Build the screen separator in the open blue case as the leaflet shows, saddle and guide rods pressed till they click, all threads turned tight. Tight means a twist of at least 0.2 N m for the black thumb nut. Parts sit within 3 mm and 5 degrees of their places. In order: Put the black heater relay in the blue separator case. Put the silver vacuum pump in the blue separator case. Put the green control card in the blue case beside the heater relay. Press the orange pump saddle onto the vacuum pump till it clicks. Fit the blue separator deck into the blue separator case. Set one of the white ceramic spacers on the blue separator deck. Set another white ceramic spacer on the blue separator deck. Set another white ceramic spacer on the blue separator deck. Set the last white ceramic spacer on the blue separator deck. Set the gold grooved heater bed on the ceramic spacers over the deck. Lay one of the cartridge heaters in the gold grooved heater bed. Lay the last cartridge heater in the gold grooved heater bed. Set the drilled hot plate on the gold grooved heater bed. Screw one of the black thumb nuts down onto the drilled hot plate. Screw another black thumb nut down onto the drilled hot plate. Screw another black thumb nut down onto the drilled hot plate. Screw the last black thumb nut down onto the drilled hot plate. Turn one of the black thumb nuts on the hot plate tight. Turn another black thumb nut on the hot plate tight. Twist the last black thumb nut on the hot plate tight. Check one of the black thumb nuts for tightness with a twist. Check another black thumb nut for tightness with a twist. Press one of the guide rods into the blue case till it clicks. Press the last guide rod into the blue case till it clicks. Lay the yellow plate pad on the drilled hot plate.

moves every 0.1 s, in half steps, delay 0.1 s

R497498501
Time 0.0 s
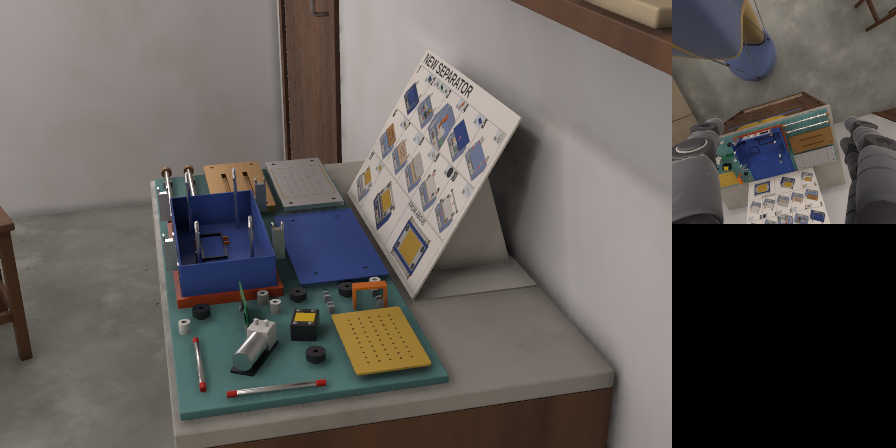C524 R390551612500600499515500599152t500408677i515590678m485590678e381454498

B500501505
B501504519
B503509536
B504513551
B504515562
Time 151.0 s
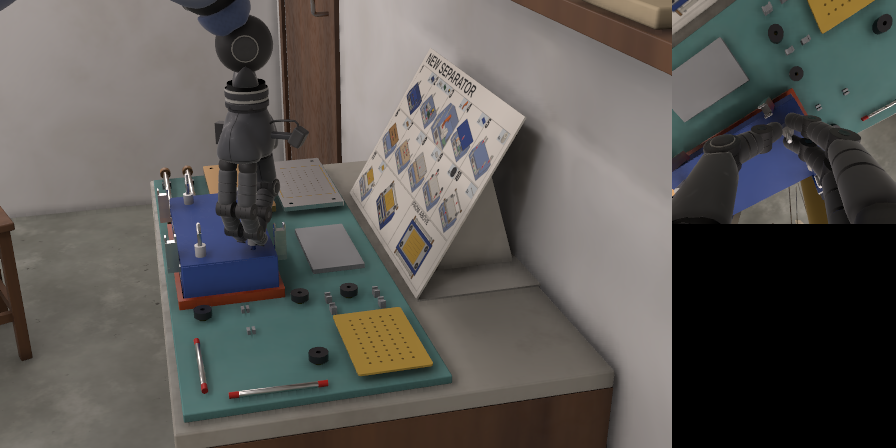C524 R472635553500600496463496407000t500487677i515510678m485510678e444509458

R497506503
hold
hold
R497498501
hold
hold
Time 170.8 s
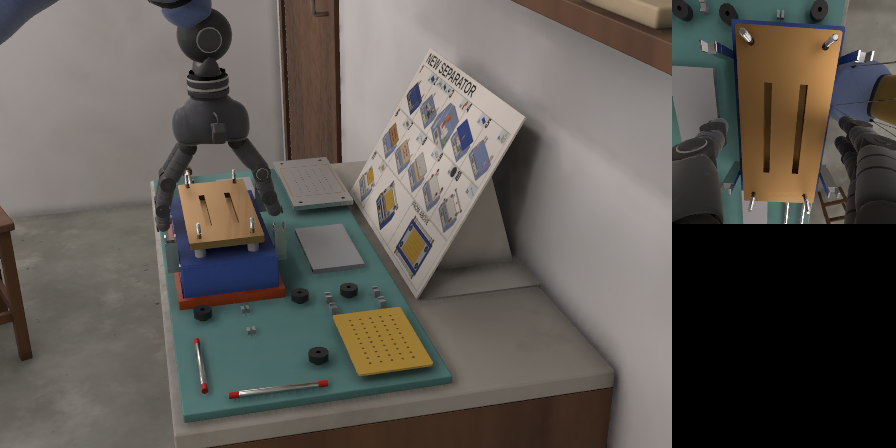C524 R456635574500600499402500478150t500412678i515584680m485584680e449513472

Rt500497499m500505499
Rt500497499
R497490501t500500499
R497474501t500499500
R498462495t500507500i500493500m500493500
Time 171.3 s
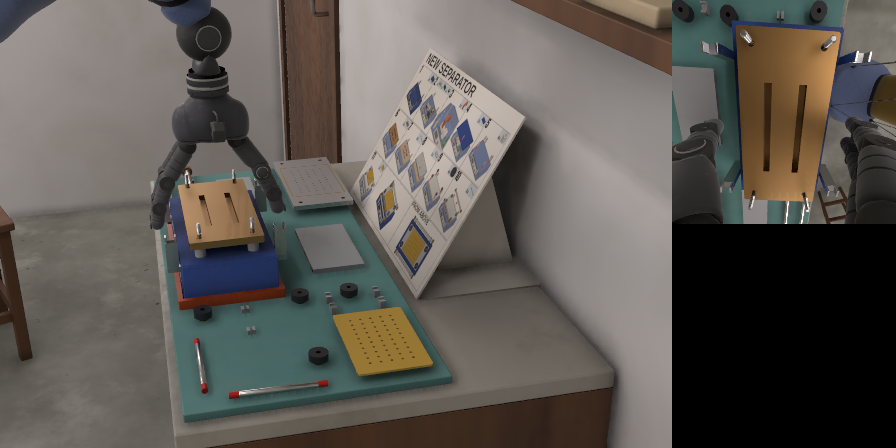C524 R456634574500600499402500478152t500408676i515591678m485591678e449512471

R497462478t500513500i500487500m500488500e483482469
R497468459t500512500e481484451
R500472445t500510499i500489499m500490499e480490440
R499478441500500500500t500507500i500489500m500490500e482496435
R500480439t500506500i500488500m500489500e482498435
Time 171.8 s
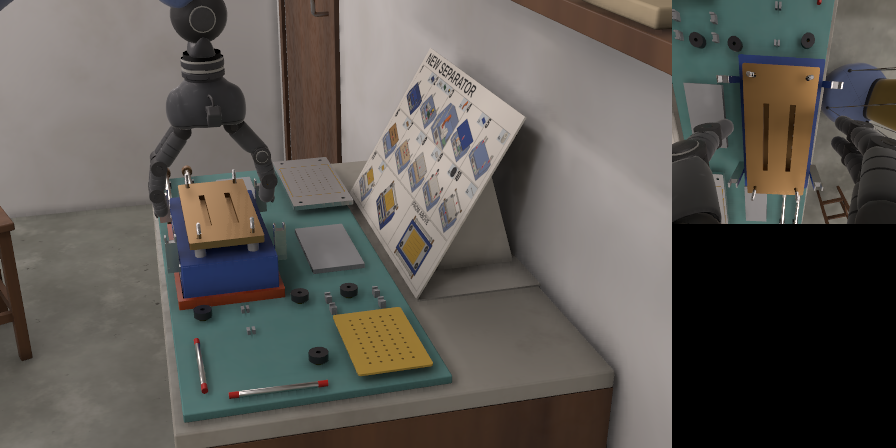C524 R456626564501600500402501478131t500422677i515575678m485576678e444508462

R500482439t500506500i500488500m500488500e482498437
R498484438t500507500i500488500m500489500e480500436
R498486438t500507500i500488500m500489500e480504436
R499492436t500508500i500488500m500488500e480508436
R501500437t500508500i500488500m500488500e481512438
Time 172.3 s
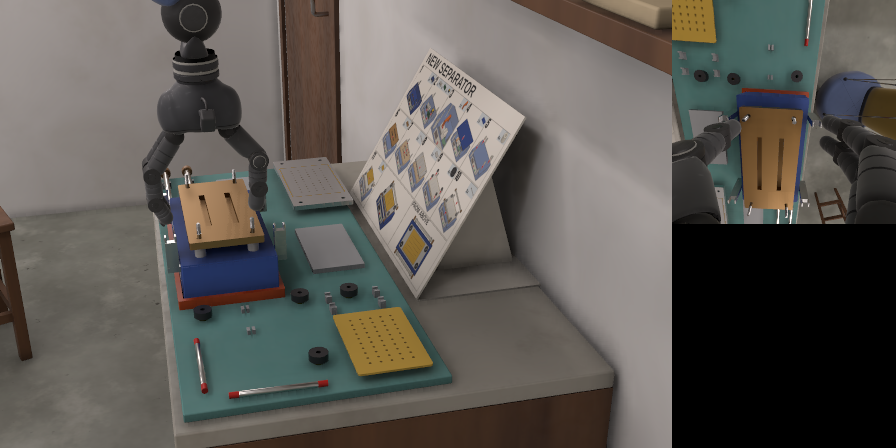C524 R456622548501600500402501478104t500432677i515558678m485559678e438507445

R500504439t500509500i500488496m500488499e483514439
R499508441t500509500i500488491m500488493e484516442
R499514442t500510500i500487485m500488488e485518444
R497520446t500509500i500488486m500487484e489524447
R499524449t500510497i500489490m500489488e490526450
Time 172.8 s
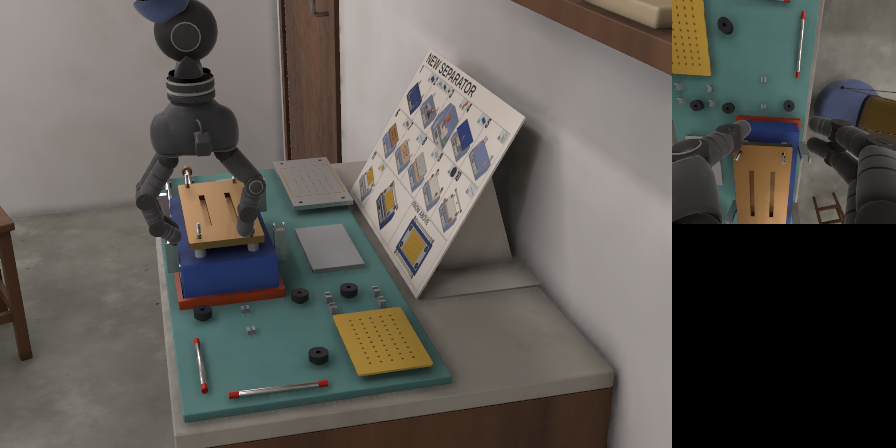C524 R457625531501600500402500478070t500446677i515537667m485540670e433511429

R500526451500500500500t500512490i500490496m500490493e491528452
R498530451t500512486i500491499m500491498e491530452
R497534453t500512485i500489500m500488499e492532455
R499536455t500510490i500495500m500494500e493532458
R499536455t500508495i500495500m500495500
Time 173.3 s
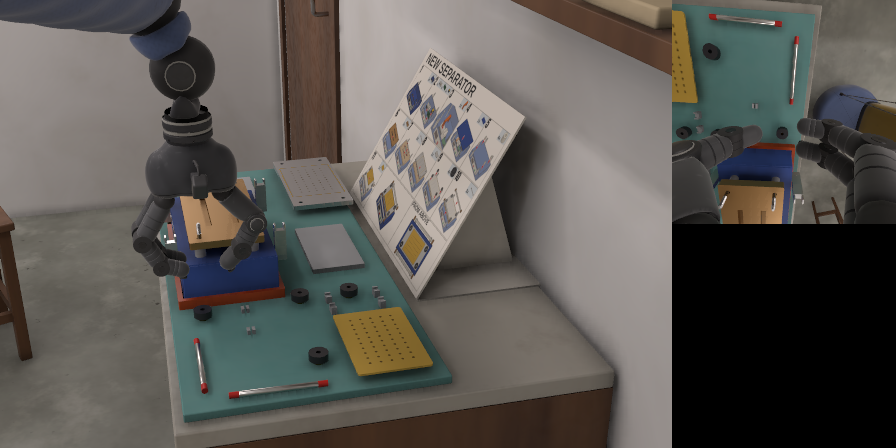C524 R457634518500600500402500478037t500464661i515523661m485524660e431517417

R498536457t500507499m500497500
R498536457t500506500
R499536455t500506500
R499536455t500506500
R498538457t500505500e488532462
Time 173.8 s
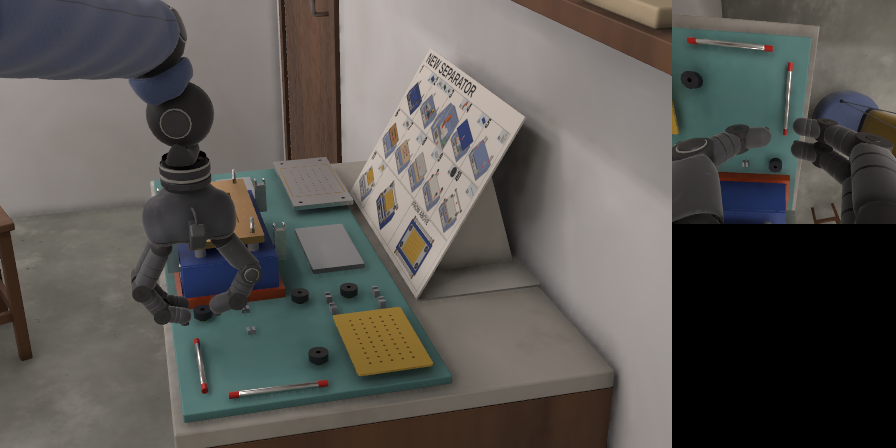C524 R457644506500600500402500478023t500474659i515520660m485520660e428526407

R497536465t500501500m500499500e491528471
R498530482t500503498i500497498m500497498e500522483
R498524495t500501499i500499499m500499499
Rt500504499i500497499m500497499
Rt500501501i500501501m500501501
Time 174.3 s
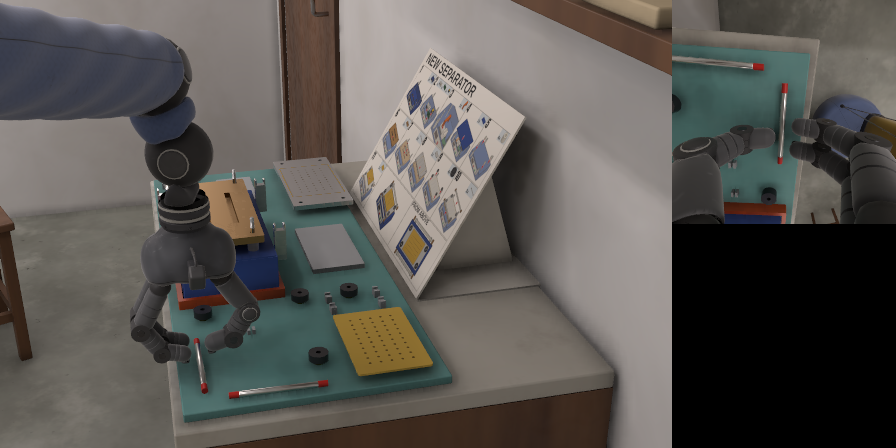C524 R457653499500600500402500478017t500478658i515518659m485518659e428532401

hold
Rm500502501
R499500502
R501508503
R502514501
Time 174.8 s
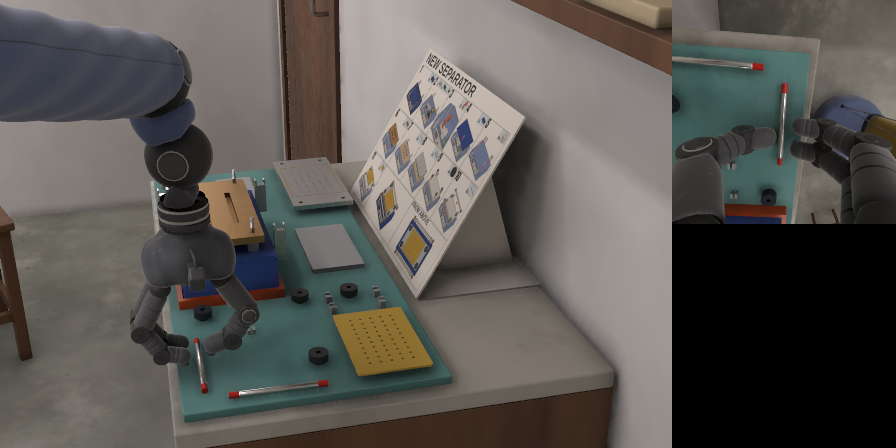C524 R457653500500600500402500478017t500479659i515519660m485519660e428532401

R500516500
R497512501
R497510501
R497506501
R497502501
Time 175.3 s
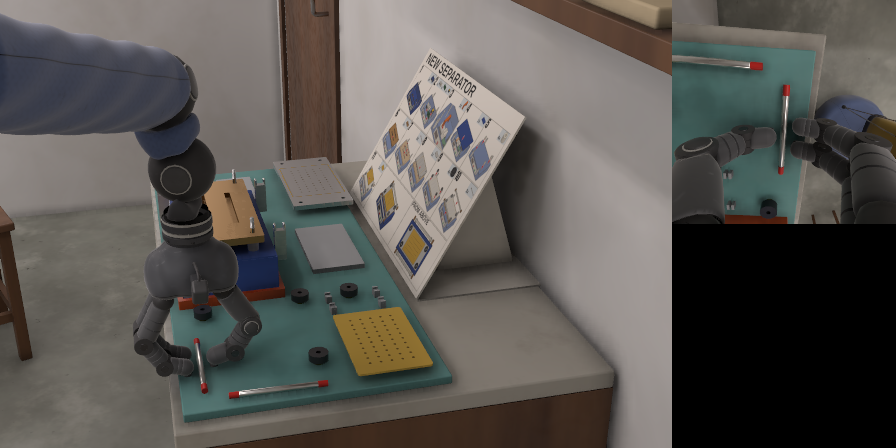C524 R458657499500600500402500478017t500479659i515519660m485519660e429535402

hold
hold
Ri500501500
R497500501
Rt500505500i500495500m500495500
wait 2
Rt500504500i500495500m500495500
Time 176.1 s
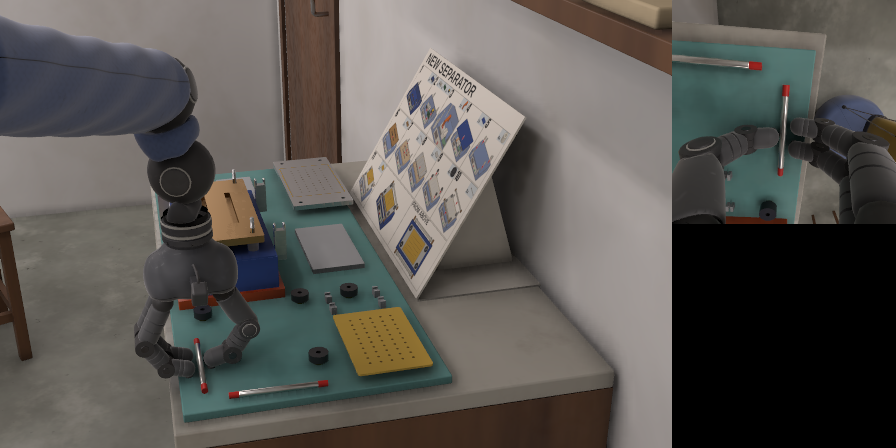C524 R458658499500600500402500478010t500483658i515516660m485515660e430535402

Rt500503500i500495500m500495500
Rt500503500i500495500m500495500
Rt500504500i500495500m500495500
Rt500499500i500495500m500495500
R499498502t500501499i500499499m500499499
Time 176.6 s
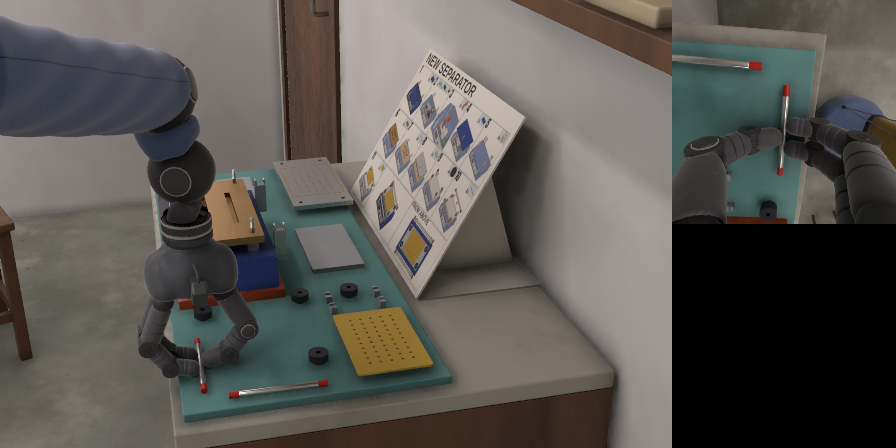C524 R458657499500600500402500478002t500486659i515511660m485510660e430535402

Rt500502498i500499498m500499498
hold
Rt500504498i500498499m500498499
Rt500503499i500498500
hold
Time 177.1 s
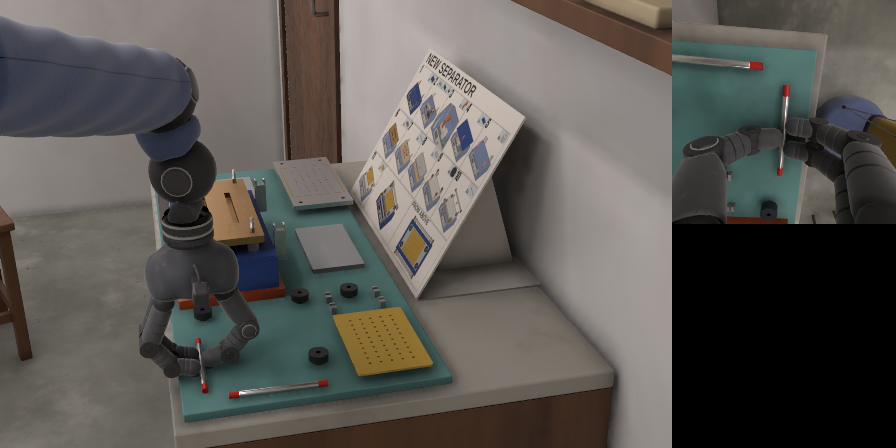C524 R458658499500600500402500478001t500487658i515510659m485510659e430535402

hold
R497482503
R497464508
R500452525
R499448546
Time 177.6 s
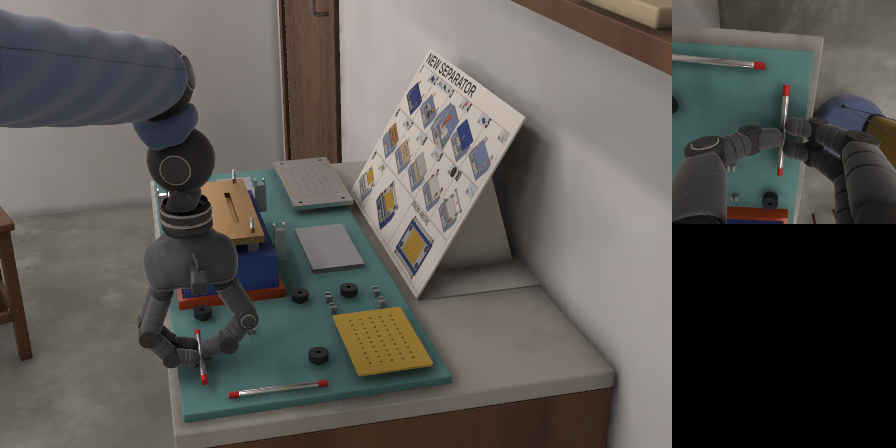C524 R458653500501600500402501478000t500487658i515510660m485510660e429534402

R501440570e518454557
R502430587e520444570
R502426594e521446575
R501430596e521454575
R502438598e521458581
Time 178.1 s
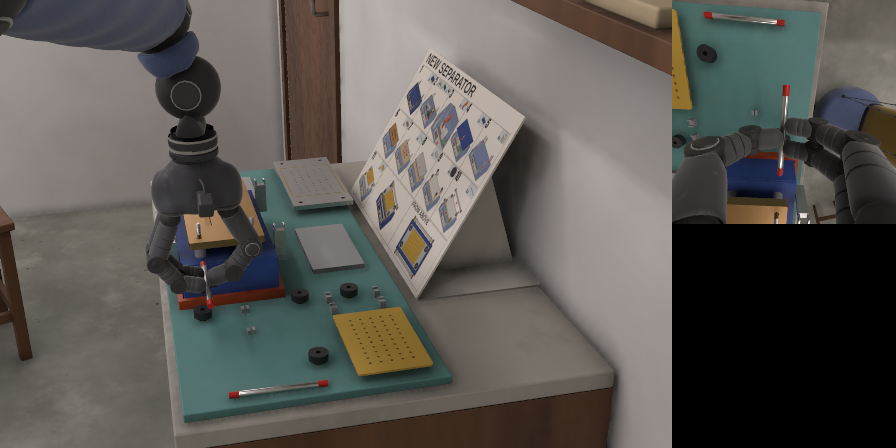C524 R459637520501600499402500478000t500487658i515510660m485510660e433521417

R503446602t500503498i500497498m500497499e523464586
R503460607e526472589
R503476609e531482593
R501492606e533492596
R501502606
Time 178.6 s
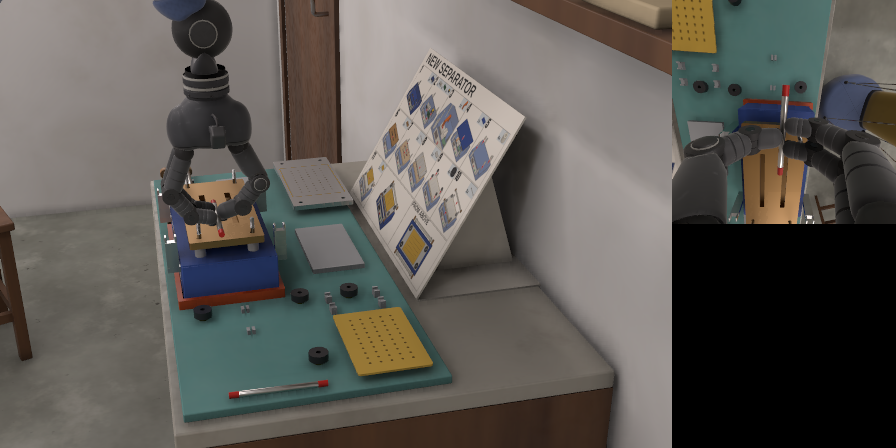C524 R460627548500600499402500478000t500487658i515510660m485509660e440510442

R501512602501498498500
R500516597
R499514582e523508576
R499512563e515508556
R500514536e512512532
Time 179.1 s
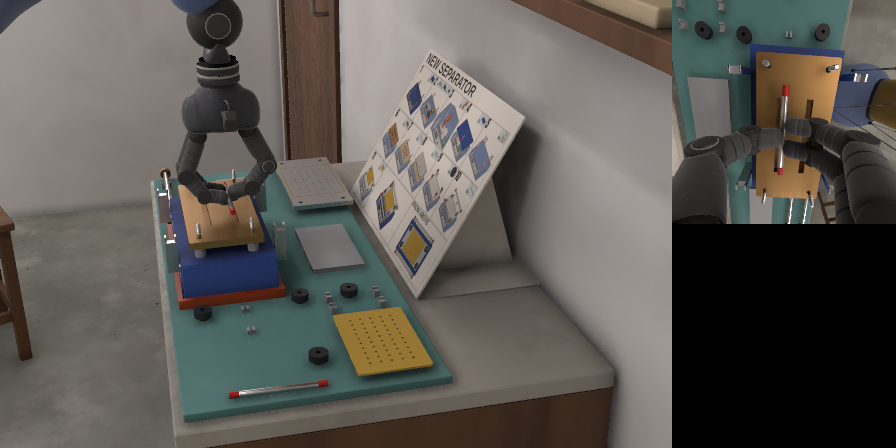C524 R461630572501600499403500477000t500487658i515510660m485509660e448511467

R499518515
R499510504
hold
hold
hold
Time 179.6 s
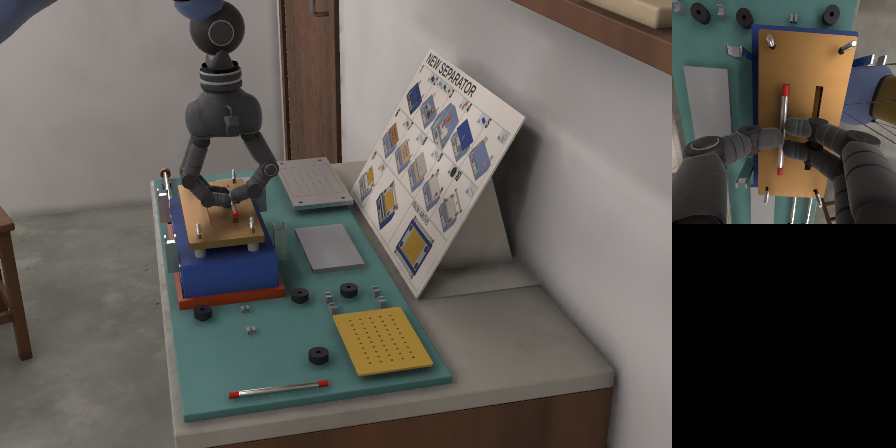C524 R461633575501600499403501477000t500487658i515510660m485509660e449512472

R497500501
R497502501
R497504501
R497504501
R497504501
R497504501
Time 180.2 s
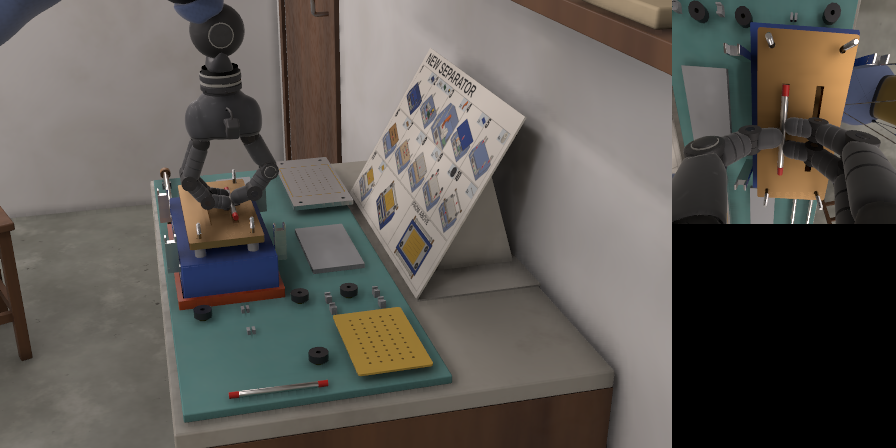C524 R461634575501600499403501477000t500487658i515510660m485509660e450513472

hold
hold
hold
Rt500502499i500499500m500499499
Rt500499500i500499500m500499500
Rt500498500i500502500m500502500
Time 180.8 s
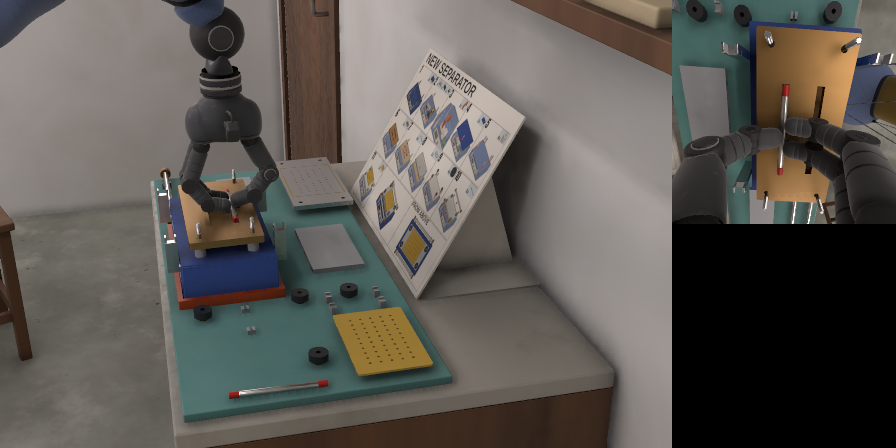C524 R461635575501600500403501477000t500487658i515510660m485509660e450514472

Rt500497500i500503500m500503500
Rt500496500i500505500m500505500
Ri500506500m500507500
Rm500505500
hold
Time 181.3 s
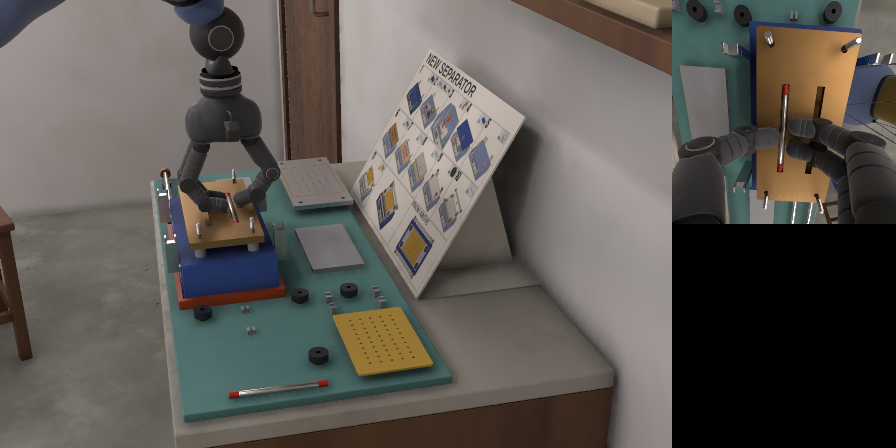C524 R461635575501600500403501477010t500482658i515515660m485515660e450514472

hold
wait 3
R497484501
R499468497498498499500t500497500i500503500m500502500
R504464482498490499500
R509470463500480500500m500502500
